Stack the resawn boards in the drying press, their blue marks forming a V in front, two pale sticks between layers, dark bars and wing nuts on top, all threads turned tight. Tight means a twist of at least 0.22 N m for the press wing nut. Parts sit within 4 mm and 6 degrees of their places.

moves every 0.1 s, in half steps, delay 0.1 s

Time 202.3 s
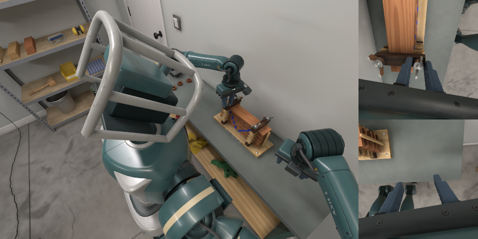C549 R571634305518597515564500423055e559596224 L539646391500600500408500462029e476602432

R459510580502586518460e542456603 L496432500500468500500
R466512588506588518463e534466605 L496430500500442500470
R475514593509588515500e526474600 L494454499500420500500
R483512598513586515500e517480595 L492484497500408500500
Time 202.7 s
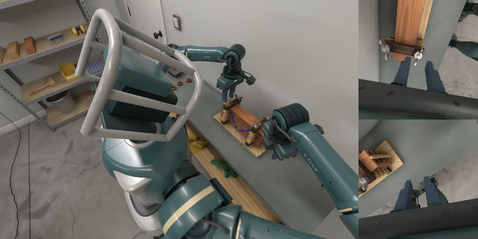C549 R563636321514599507511505401019e568587244 L538634391500600500419500442025e475595431

R493510599515580513500 L490504499498402500500e490488503
R501510592517572510500 L492510499498400500500e486490505
R503508576515556509500 L492510499496400498500
R505504554511540507500 L492510497496400496500
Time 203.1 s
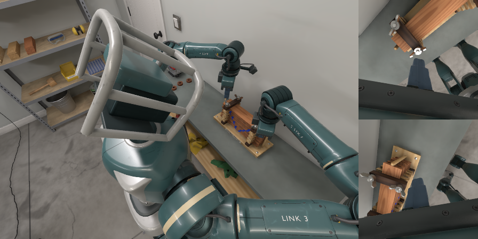C549 R562638342510599510454513412000e571584263 L536633391500600499474499403000e474592431

R505500528506520503500 L492510497496400496500
L494508499496400496500
L494508499493400495500
R500500500 L494510499493400493500
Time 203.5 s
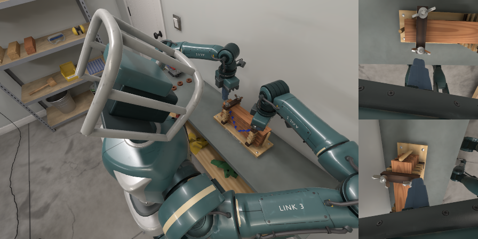C549 R563639349510599513438516423000e571584269 L535635391504600497545496411000e470592433

L494510501493400493500e480490506
L494510499493400493500
L494508499493402493500
L494508501493406493500
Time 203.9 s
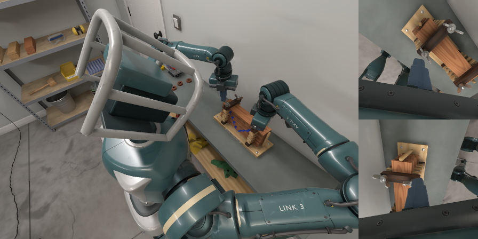C549 R563639349510599513439516423000e571584269 L533637390511599497592489463000e465591435

L494508503495422492500
L496506500497440494500
L498502498498466496500
hold
